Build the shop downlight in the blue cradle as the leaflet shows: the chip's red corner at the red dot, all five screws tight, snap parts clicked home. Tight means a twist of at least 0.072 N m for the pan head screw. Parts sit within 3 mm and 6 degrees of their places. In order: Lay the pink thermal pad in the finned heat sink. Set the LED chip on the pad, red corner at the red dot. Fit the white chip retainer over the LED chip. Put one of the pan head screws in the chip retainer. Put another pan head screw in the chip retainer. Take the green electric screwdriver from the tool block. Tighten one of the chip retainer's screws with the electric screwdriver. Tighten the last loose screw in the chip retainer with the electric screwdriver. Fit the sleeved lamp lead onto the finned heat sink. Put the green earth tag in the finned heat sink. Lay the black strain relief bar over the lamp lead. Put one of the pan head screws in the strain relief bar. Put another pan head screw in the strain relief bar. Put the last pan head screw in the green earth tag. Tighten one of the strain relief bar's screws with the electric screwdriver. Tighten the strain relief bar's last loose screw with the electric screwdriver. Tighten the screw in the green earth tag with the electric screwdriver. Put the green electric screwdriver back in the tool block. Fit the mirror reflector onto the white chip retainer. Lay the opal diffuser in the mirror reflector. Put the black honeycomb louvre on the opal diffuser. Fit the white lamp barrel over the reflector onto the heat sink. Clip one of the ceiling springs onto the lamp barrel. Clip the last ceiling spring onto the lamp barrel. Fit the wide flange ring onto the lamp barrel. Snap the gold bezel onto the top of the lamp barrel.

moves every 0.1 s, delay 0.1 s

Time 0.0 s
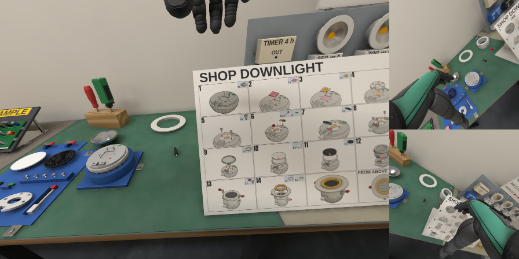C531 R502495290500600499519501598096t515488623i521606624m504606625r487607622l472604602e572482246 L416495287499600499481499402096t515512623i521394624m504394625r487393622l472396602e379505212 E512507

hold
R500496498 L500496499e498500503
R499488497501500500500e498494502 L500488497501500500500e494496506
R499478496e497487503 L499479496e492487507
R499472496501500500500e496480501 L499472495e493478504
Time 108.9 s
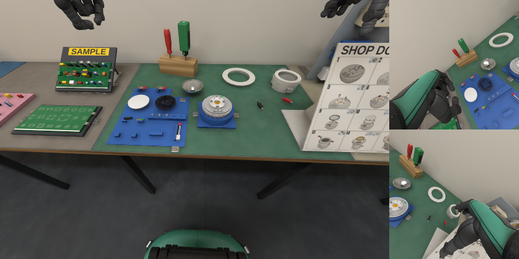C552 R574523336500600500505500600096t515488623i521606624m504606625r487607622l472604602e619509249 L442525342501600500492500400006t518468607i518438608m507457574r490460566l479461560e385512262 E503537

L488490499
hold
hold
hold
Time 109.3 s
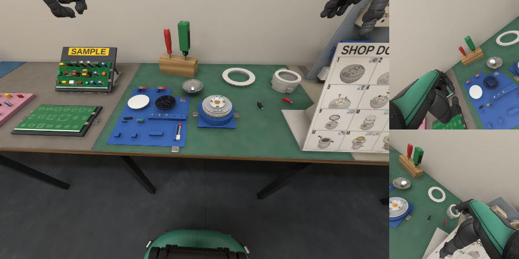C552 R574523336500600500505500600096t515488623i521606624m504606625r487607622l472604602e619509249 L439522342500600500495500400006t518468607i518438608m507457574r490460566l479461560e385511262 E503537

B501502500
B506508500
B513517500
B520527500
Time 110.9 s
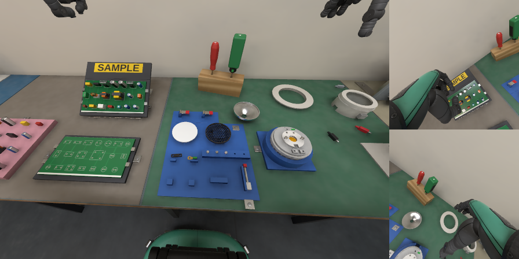C552 R574523335501600500505500600096t515488623i521606624m504606625r487607622l472604602e621509247 L439523342500600500495500400006t518468607i518438608m507457574r490460566l479461560e387511260 E503537

B505507500
hold
hold
hold
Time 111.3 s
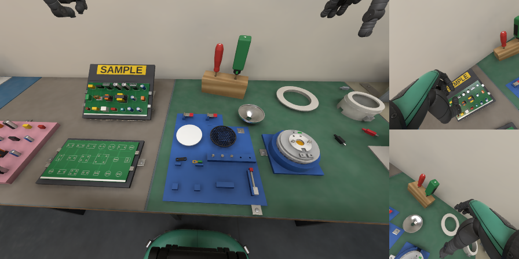C552 R574523336500600500505500600096t515488623i521606624m504606625r487607622l472604602e619509249 L439522342500600500495500400006t518468607i518438608m507457574r490460566l479461560e385511262 E503537

hold
hold
hold
hold
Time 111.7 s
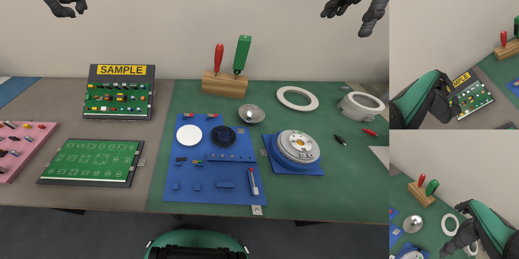C552 R574523336500600500505500600096t515488623i521606624m504606625r487607622l472604602e620509248 L439522342500600500495500400006t518468607i518438608m507457574r490460566l479461560e385511262 E503537

E497500
E479501
E448502
E414504
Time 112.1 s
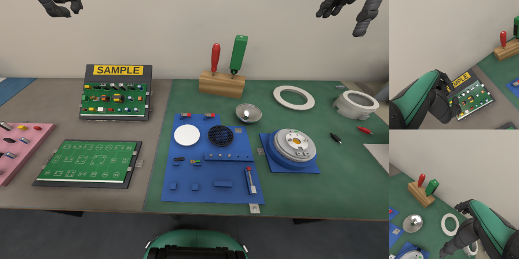C552 R570523338500600500501500600096t515488623i521606624m504606625r487607622l472604602e619509253 L435522340500600500499500400006t518468607i518438608m507457574r490460566l479461560e384511258 E501537

E389505
E382506
E395505
E427503
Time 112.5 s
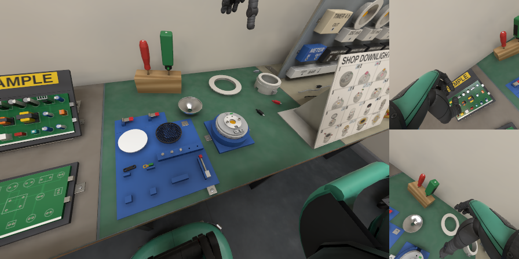C551 R513523358500600500456500590096t515488623i521606624m504606625r487607622l472604602e595509304 L392522299500600500544500410006t518468607i518438608m507457574r490460566l479461560e383511202 E473539

hold
hold
hold
hold
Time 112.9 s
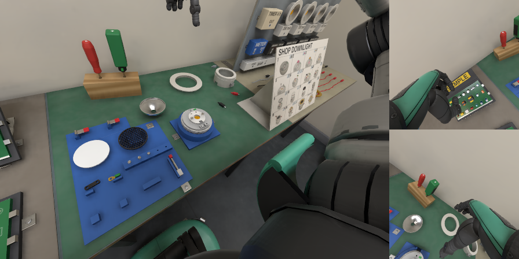C550 R496523358500600500444500583096t515488623i521606624m504606625r487607622l472604602e584509316 L384522283500600500556500417006t518468607i518438608m507457574r490460566l479461560e388511187 E465539

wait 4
Ri501500500r500487501l500497502
Ri502500500m501500500r500460494l502476507
Ri502500500m502500500r502439468l506444494
Rm502500500r503450451l507440465
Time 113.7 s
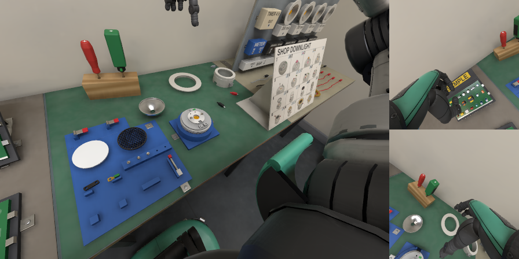C550 R496523358500600500444500583096t515488623i522605624m504606625r487589622l472597606e584509316 L384523283500600500556500417006t518468607i518438608m507457574r490460566l479461560e388511187 E465539

Rr502476457l504463454
Rr501495479l501491465
hold
Rt500501500i501497501m500499500r500501495l501501495
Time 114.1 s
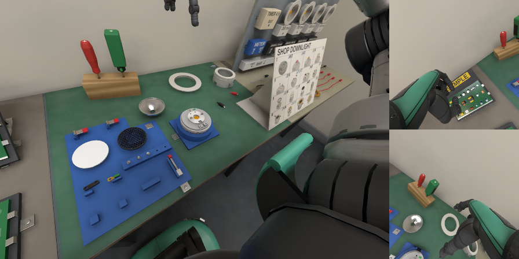C550 R496523358500600500444500583096t515488623i523606624m506606625r490539572l478538565e584509316 L384522283500600500556500417006t518468607i518438608m507457574r490460566l479461560e388511187 E465539

R494498502500501500500t500506501i501490501m500493500
R486496505500502500500t500512501i500485501m500488500
R473500510500503500500t500515501i500488500m500488500
R462508515500504500500i500496500m500489500r500500499
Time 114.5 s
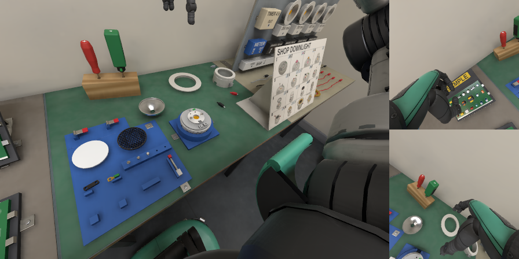C550 R492522360500600500446500584083t515497624i524592626m506597625r490540567l479539560e579507318 L384522283500600500556500417006t518468607i518438608m507457574r490460566l479461560e388511187 E465539

R454514519500506500500i500497500m500495500
R451515520500506500500t500503500i500499500m500499500e454490510
R450515519500506500500t500509500i500495500m500498500r500500498l500500499e452491507
R451515519501506501500t500501500i500500499m500499500r500500499l500501500e451496506
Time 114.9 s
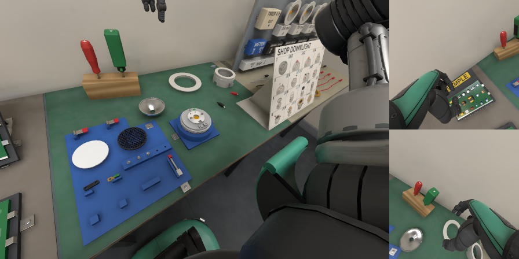C550 R474528367501600499452501588069t515506624i524589626m506590625r490540566l479539559e561503322 L384523283500600500556500417006t518468607i518438608m507457574r490460566l479461560e388511186 E465539

R451516519501506501500t500498500i500500499m500498500r500500501l500500501e449498503
R451516519501506501500i500502500r500500501l500500501
R452515518501507501500
R453516518501506501500
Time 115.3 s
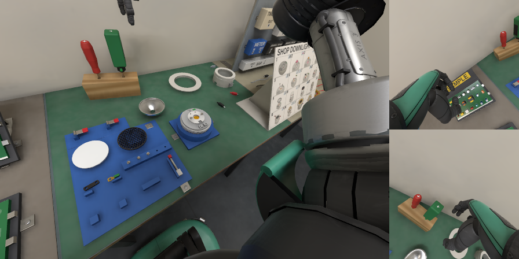C550 R454534375501600499459501591068t515506624i524589625m506589625r490540566l479539560e539504322 L384522283500600500556500417006t518468607i518438608m507457574r490460566l479461560e388511187 E465539

R464517514501505500500
R478519508
R491513504
hold
